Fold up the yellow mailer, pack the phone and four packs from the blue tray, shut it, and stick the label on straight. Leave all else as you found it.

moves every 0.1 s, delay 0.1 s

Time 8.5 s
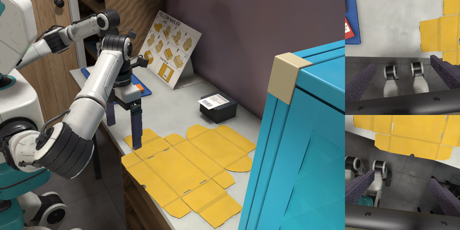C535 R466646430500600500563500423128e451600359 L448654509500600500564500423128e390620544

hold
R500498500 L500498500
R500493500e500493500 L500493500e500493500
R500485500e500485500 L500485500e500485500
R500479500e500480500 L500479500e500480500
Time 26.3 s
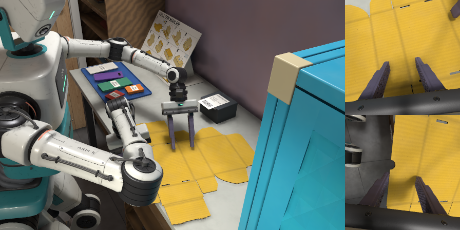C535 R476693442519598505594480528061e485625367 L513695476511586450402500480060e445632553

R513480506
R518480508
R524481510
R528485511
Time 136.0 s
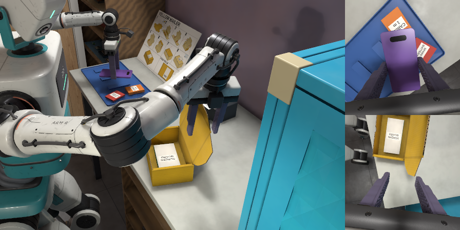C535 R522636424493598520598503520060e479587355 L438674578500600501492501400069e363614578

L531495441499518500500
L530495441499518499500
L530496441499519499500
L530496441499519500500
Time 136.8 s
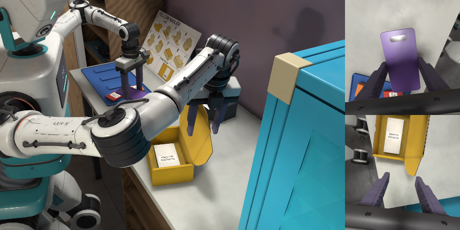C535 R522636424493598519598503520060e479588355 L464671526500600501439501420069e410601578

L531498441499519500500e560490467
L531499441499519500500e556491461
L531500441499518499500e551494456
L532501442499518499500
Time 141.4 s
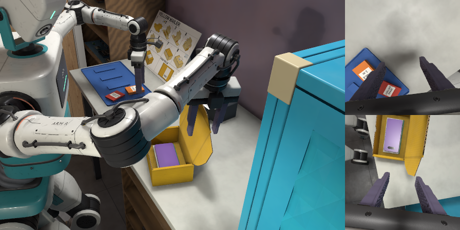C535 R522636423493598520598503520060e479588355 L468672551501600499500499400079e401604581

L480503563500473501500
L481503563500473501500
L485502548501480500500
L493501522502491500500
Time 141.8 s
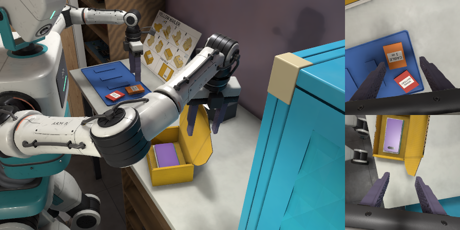C535 R522636424493598520598503520060e479588355 L459674578501600499539498408079e385608582

L499500504
hold
hold
hold
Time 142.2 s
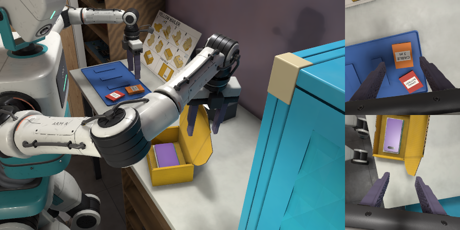C535 R522636423493598520598503520060e479588355 L458674581501600500543500410079e383609582

hold
L501499499
hold
hold
hold
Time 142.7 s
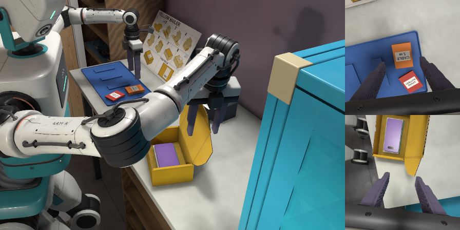C535 R522636423493598520598503520060e479588355 L459673581501600500543500410079e383609582

L499522500499500500490
L499542499
L498542500500500500500
L499532499
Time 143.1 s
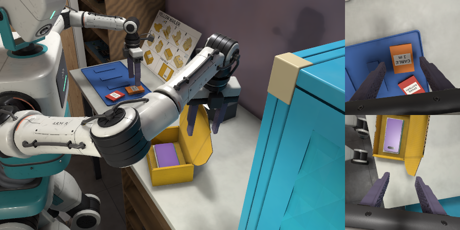C535 R522636424493598520598503520060e479588355 L458687580500600500543500410069e384610582

L500524499
L500518500
L500510500
hold
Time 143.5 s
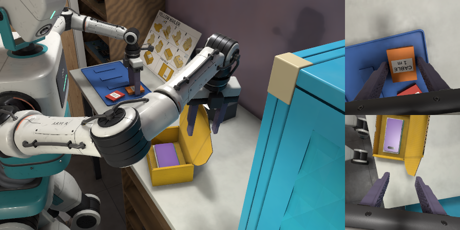C535 R522636424493598520598503520060e479588355 L458695580500600500543500410069e385611582

hold
L500500500500500500460
L500500500500500500460
L500500500500500500460
hold
L500500500500500500460
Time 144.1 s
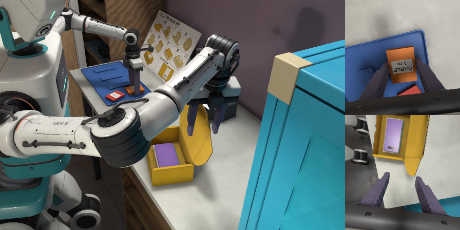C535 R522636423493598520598503520060e479588355 L458695580501600500543500410056e385611582

L500500500500500500490
L500495500500500500490
L500473499500500500490
L502451494
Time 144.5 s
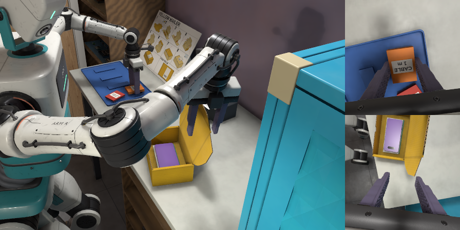C535 R522636424493598520598503520060e479588355 L458693580500600500543500410056e385611582

L507454476500501500500
L514469458500503501500e518491500
L518482447500503501500e528489500
L520491443500503501500e533488499
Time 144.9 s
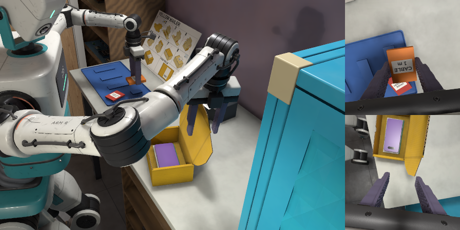C535 R522636424493598520598503520060e479587355 L463675564501600501540500408056e390607582

L520495442499503500500e539489496
L520494441499503500500e541490494
L520494441499504500500e545490490
L520496441499504500500e546487486
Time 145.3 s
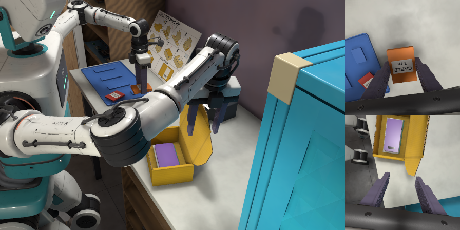C535 R522636424493598520598503520060e479587355 L472672538500600501535501406056e409602578

L520496441499503499500
L520496441499503499500
L520497441499503500500
L520497441499503500500
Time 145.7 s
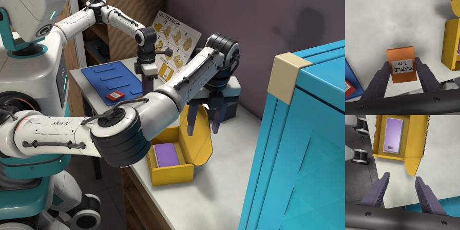C535 R522636423493598520598503520060e479588355 L479671514500600501531500405056e426598571

L521498441499504499500e544491462
L521499442499504499500
L520500442499503499500
L520502442500503499500
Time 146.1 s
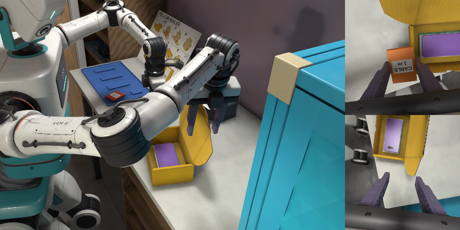C535 R522636423493598520598503520060e479588355 L488670488500600500526500403056e446595553

L521503442500503499500
L522503441499503499500e526503446
L521505442499503499500e521503444
L519506447499503499500e516506447
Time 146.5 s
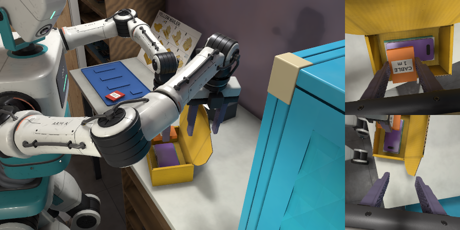C535 R522636423493598519598503520060e479588355 L497671461500600500522500402056e460596530

L512504468
L505501490
hold
L501500502500501500500
